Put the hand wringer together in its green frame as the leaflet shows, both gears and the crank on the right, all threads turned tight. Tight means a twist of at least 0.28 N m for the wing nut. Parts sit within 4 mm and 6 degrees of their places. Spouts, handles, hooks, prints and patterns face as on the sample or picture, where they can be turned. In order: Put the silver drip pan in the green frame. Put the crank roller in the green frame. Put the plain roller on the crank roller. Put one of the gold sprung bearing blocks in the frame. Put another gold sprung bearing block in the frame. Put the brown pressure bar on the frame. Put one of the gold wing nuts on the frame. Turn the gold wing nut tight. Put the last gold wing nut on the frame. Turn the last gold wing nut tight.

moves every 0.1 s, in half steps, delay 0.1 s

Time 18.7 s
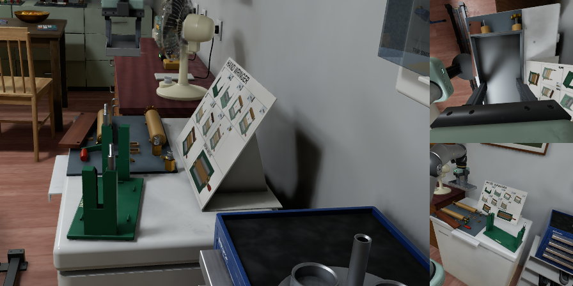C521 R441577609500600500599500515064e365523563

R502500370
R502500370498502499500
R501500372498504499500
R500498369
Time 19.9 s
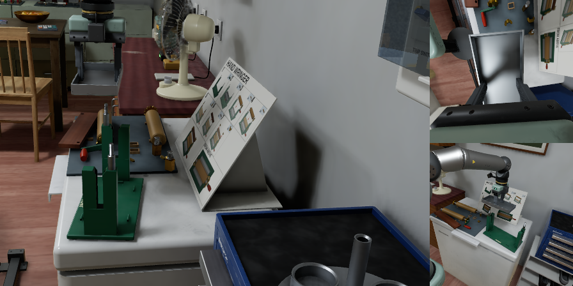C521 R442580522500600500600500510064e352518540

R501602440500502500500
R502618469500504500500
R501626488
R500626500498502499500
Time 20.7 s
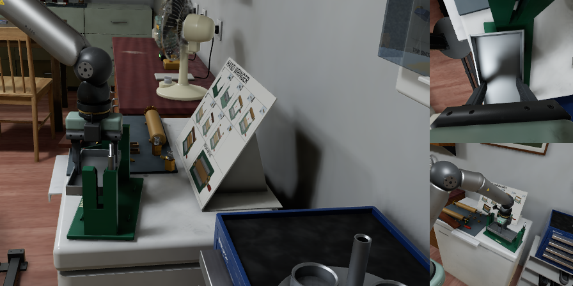C521 R442628511500600500600500507064e364525530

hold
R498498499
hold
hold
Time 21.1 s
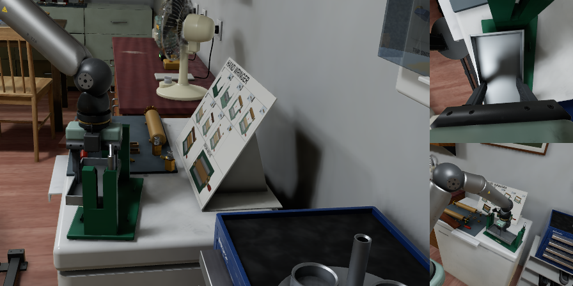C521 R442632511500600500600500506064e366526530

hold
R518516501501500498500
R536532503
R534542503
R522538502500502500500
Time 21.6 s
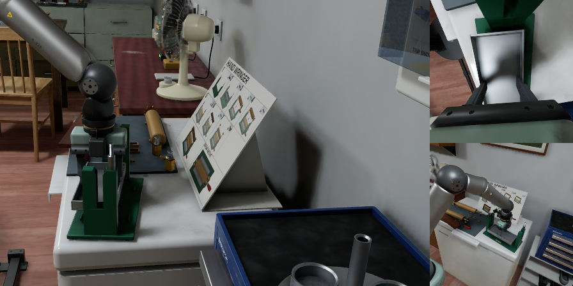C521 R446636511501600500600499506064e370529528

R512530501
R504518499
R500508500
hold
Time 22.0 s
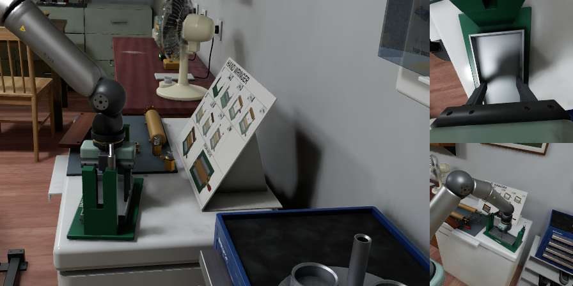C521 R449642511500600500600500505064e375533527

hold
hold
R498498499500500500490
R500498500500500500490
R501498498500500500490
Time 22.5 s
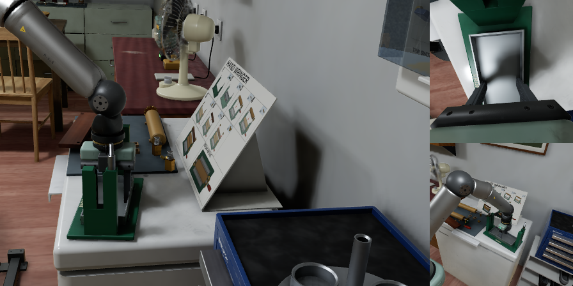C521 R449643511501600500600499505064e375533527

R500500500
hold
hold
hold
R499470502500500500497
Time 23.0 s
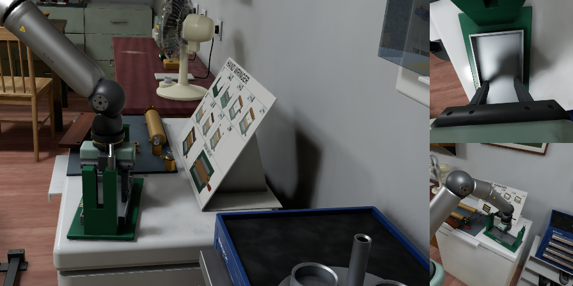C521 R449643511501600500600499505054e375533527

R499436504
R497408512500498500500
R496392522500496500500
R495384528500496500500
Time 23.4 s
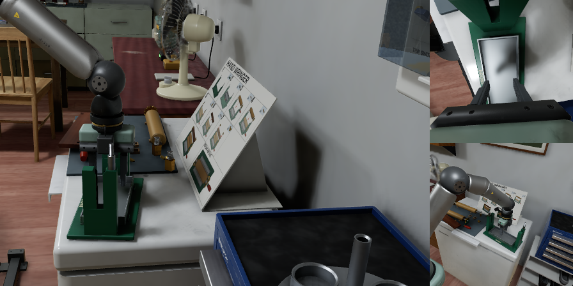C521 R449630512501600500600499506051e370529529

R491386535500496500500
R488396553500496500500
R484410574500496500500
R481438594501496502500
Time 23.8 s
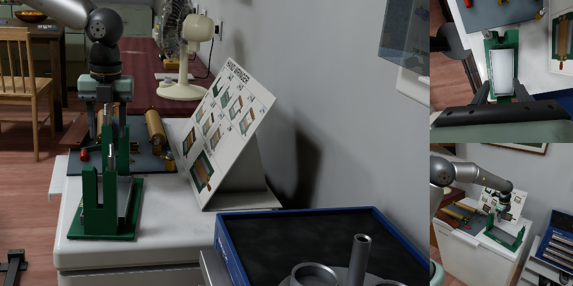C521 R447605521501600500600499509051e360522536

R477464608501496502500
R475484616500496500500
R475494617
R475500617500496500500
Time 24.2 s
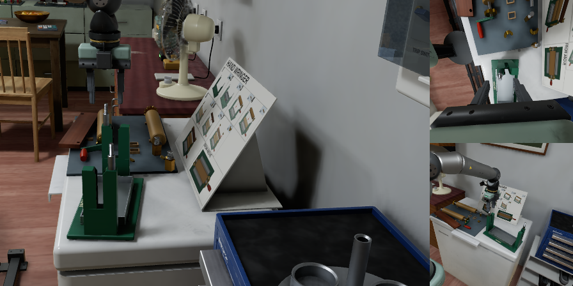C521 R442595544501600500599499512051e353518545

R475504617
R474506619502496501500
R477514618
R478528612499496502500
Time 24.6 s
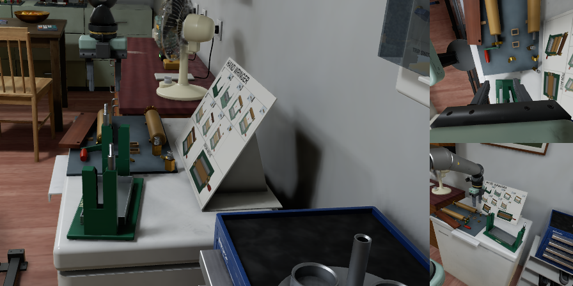C521 R436596571501600500599499515051e350516551

R477540610
R478552606500496500500
R478562600
R481570594502496501500
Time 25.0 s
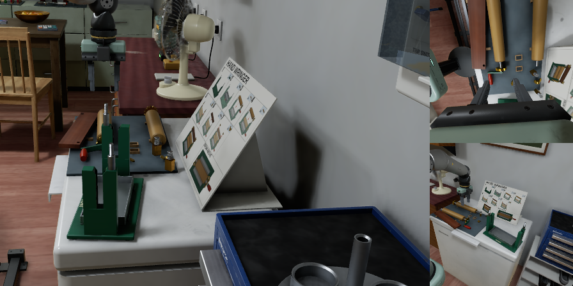C521 R431604596500600499599500517051e354518556

R481572588
R484562574
R487546555501498498500
R494526529
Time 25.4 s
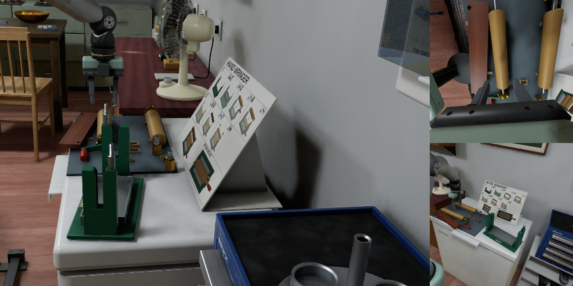C521 R427620615500600500598500519051e363522563

hold
hold
hold
hold
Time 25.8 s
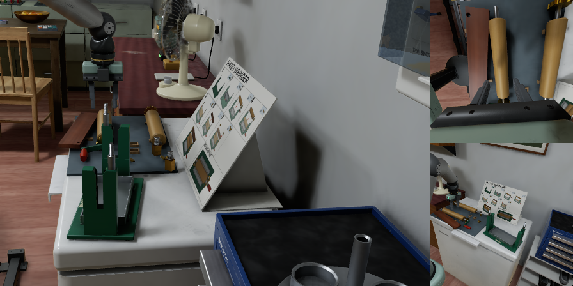C521 R426623619501600500598499520051e365524565

R500528500499500502505
R500558500499502502507
R502574501
R502574501
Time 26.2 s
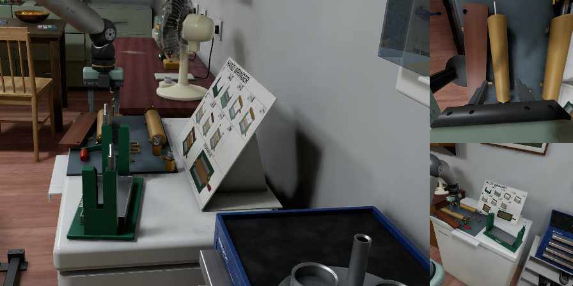C521 R426629619500600500598500519058e368525565

R500562500
R500544500
R500522500
R500510500
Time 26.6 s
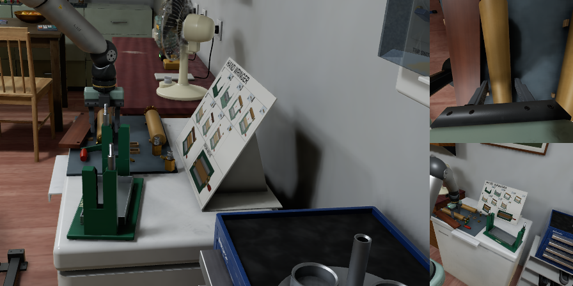C521 R426643619500600500598500519058e375530568

hold
hold
R500500500500500500460
R500500500500500500460
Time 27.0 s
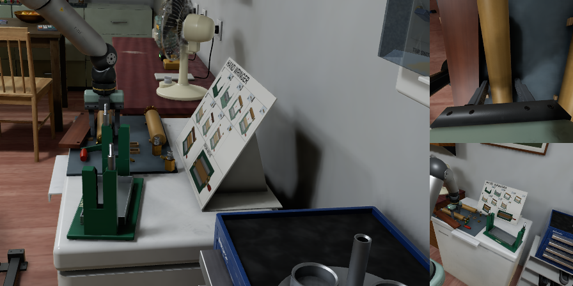C521 R426644619500600500598500519058e375530568

R500500500500500500460
R500500500500500500490
R500500500500500500490
R500500500500500500490
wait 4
R501468496
R504434486
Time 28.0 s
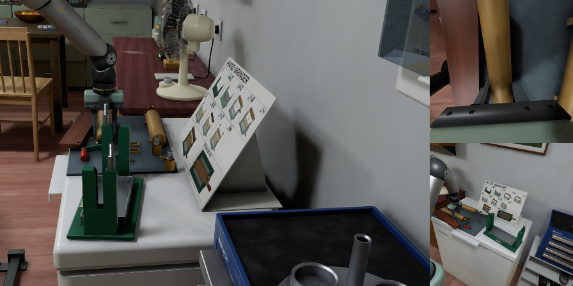C521 R426644619500600500598500519043e375530568

R507406465502502501500
R513392443502504501500
R514386431500504500500
R513390429500504500500
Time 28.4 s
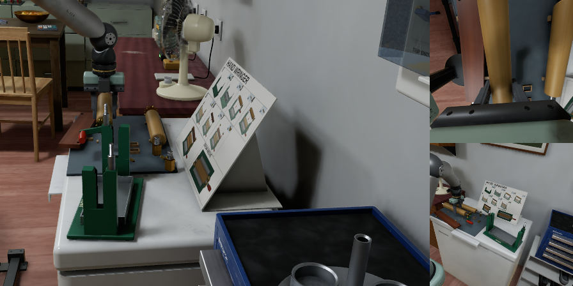C521 R428626611500600500598500518043e366523562

R515394427500504500500
R516394424500504500500
R518404418500504500500
R521416406500504500500
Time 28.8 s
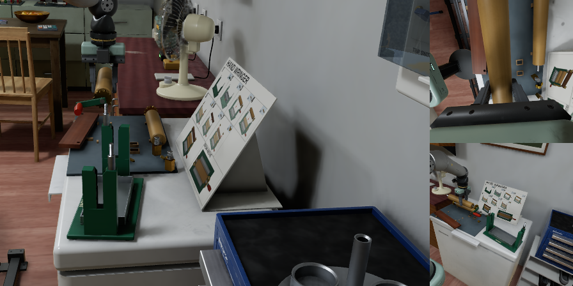C521 R431602595500600500599500515043e353518556

R523434392500504500500
R523452384500506500500
R526472381
R526486379500504500500
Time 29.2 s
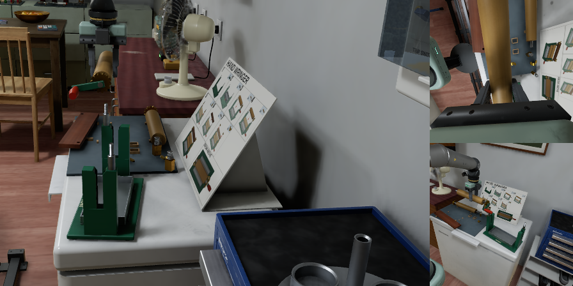C521 R436588572500600500599500512043e348516551

R525496374500504500500
R525498374500504500500
R527498377500504500500
R527498377498504499500e530514456
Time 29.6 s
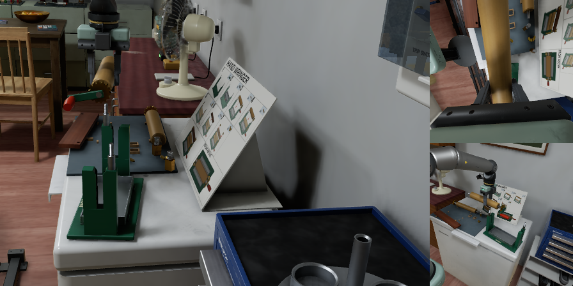C521 R442586544500600501600500509043e352517545

R525504374498504499500
R524512378500504500500
R522538394500504500500
R516564415500504500500
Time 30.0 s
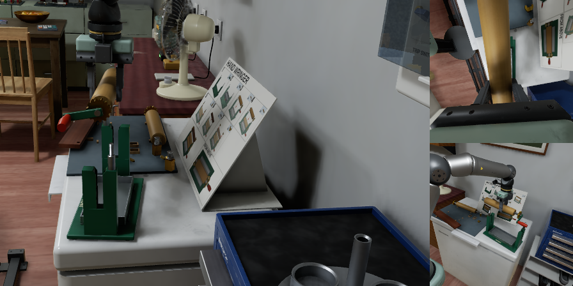C521 R447588516500600500600500507043e359521535

R509576453
R504570486
R499540504
R499510504
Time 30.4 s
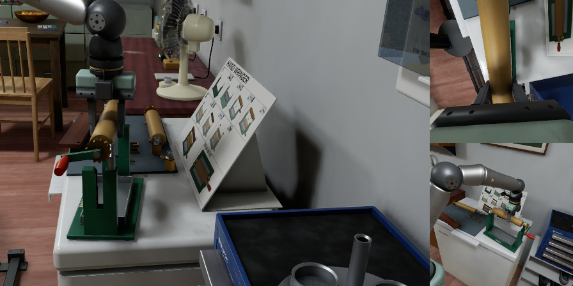C521 R450604504499600500600501505043e365526529

hold
hold
hold
hold
R500512500501500498500
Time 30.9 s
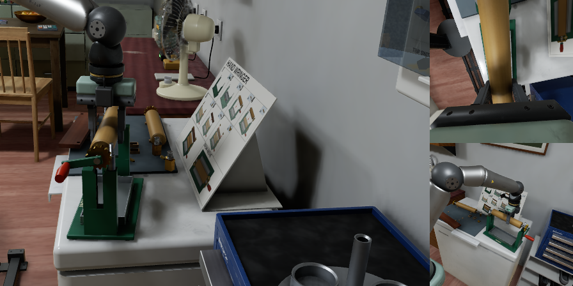C521 R450605505500600500600500505043e365526529

R498530499
R498536499
R500536500
R499540502
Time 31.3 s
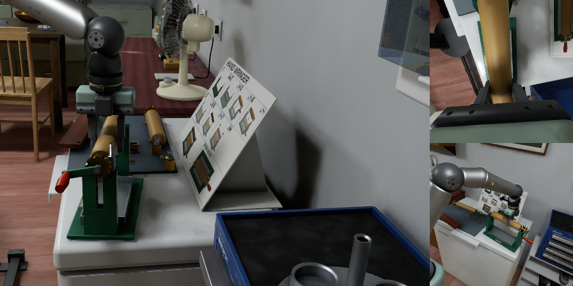C521 R450611504500600500600500505043e366526529

R498544501
R500550500
R500554500
R500550500
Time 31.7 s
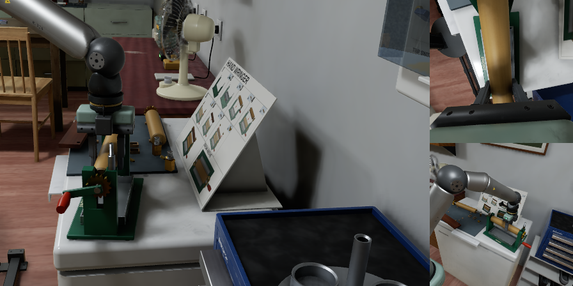C521 R449622505500600500600500505043e369528527

R500538500
R500524500
R499514502500500500519
hold
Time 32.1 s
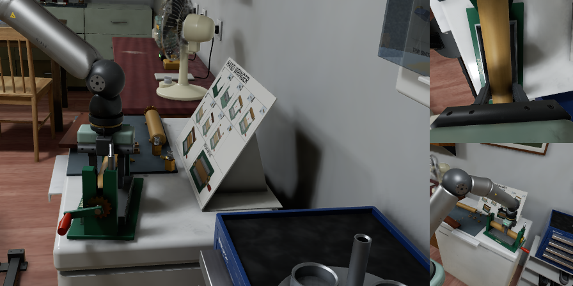C521 R450631504500600500600500505043e372531526

hold
hold
hold
hold
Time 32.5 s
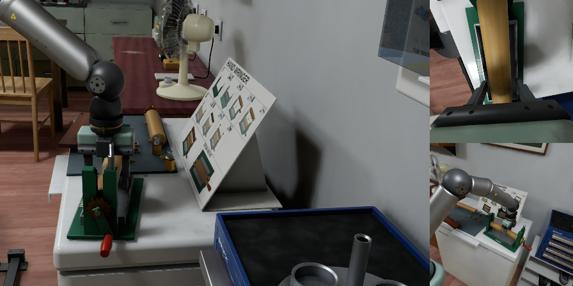C521 R450632505500600500600500505062e372531526

hold
hold
hold
hold
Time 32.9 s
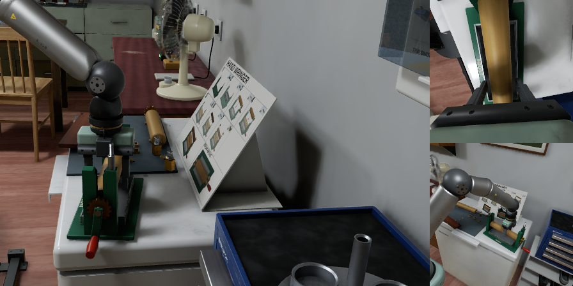C521 R449632505500600500600500505062e372531526

hold
hold
hold
R500470500
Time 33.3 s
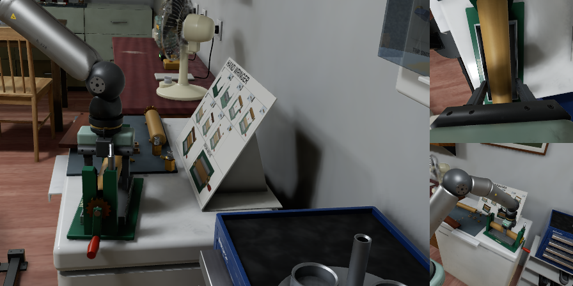C521 R449632505500600500600500505062e372531526

R501436502500502500500
R501410511500518500500
R501398521502536501500
R502388530502550501500
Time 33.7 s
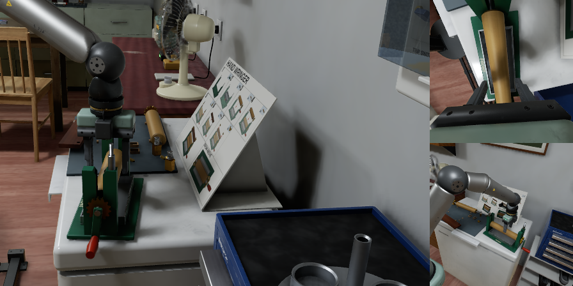C521 R450619506500600500600500499062e368528528

R503388536500558500500
R506400555500562500500
R508416572500566500500
R510440587501568502500
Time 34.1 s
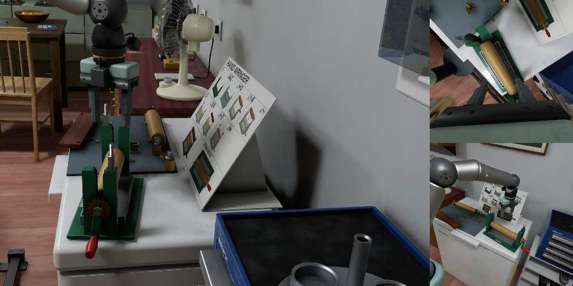C521 R450595515501600500590499457062e363523536

R509462600501566502500
R510482608500564500500
R510492617500564500503
R511498621500564500500
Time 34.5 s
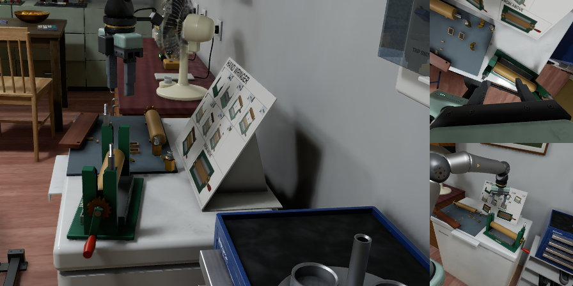C521 R452586536501600500558500419062e362521545

R511500621500562500500
R511502621502562501500
R512502619502562501500
R511506621500562500500
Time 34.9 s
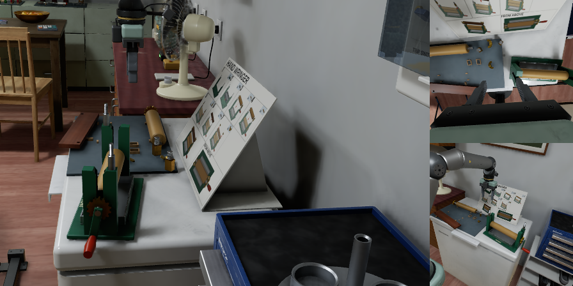C521 R455585563500600500514500401065e365522554

R511512621501562498500
R510524617502564499500
R509538612502566501500
R511552606500566500500
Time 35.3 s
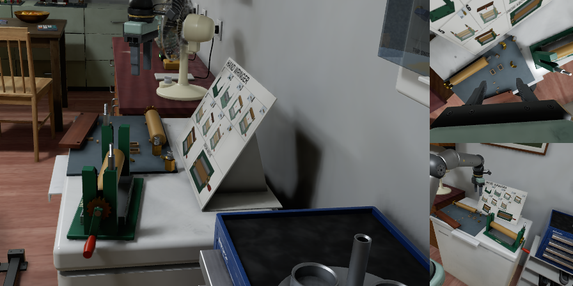C521 R457588590501600500466500406065e370526564

R510564602500564500500
R508574595502562501500
R509580589501562498500
R508584585501562498500
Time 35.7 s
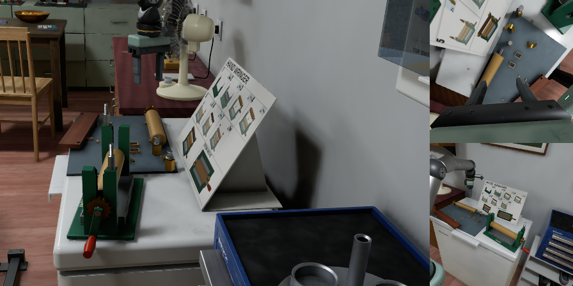C521 R459602613500600500426500433065e377533577

R507580583500558500500
R506566570500550500500
R506550553501538498500
R503526528502520499500
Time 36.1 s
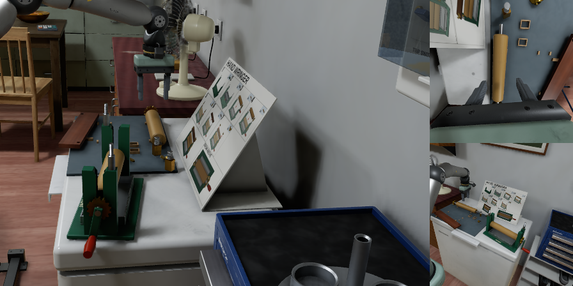C521 R461620631500600499404499471065e382544589

hold
hold
R500500500500500500500
hold
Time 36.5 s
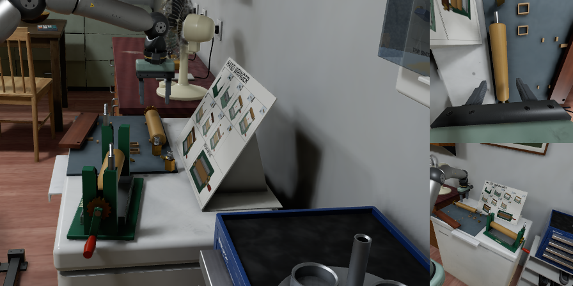C521 R461623634500600500402500480065e383546592

hold
hold
R500528500
R501558502500502500500
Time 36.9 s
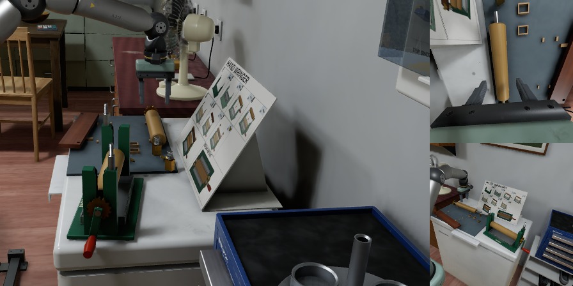C521 R461624635500600500402500480065e383546592

R501574504
R499574504
R499562502
R500544500
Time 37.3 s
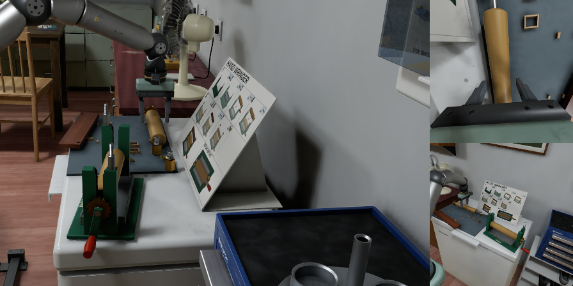C521 R461639635500600500402500481065e386550594

R500522500
R500508500
R500502500
hold
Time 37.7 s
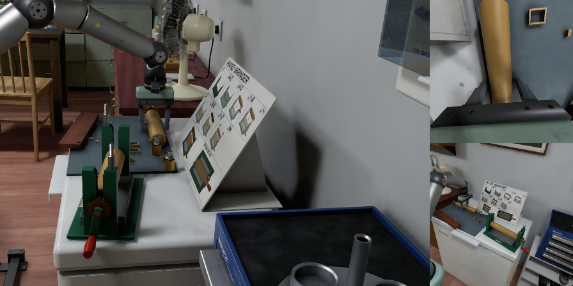C521 R461644635500600500402500481065e387552595

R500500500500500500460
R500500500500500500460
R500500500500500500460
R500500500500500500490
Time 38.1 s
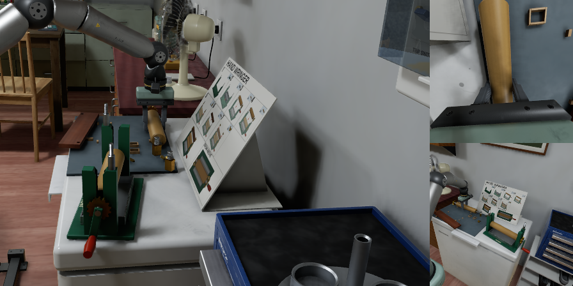C521 R461644635500600500402500481043e387552595

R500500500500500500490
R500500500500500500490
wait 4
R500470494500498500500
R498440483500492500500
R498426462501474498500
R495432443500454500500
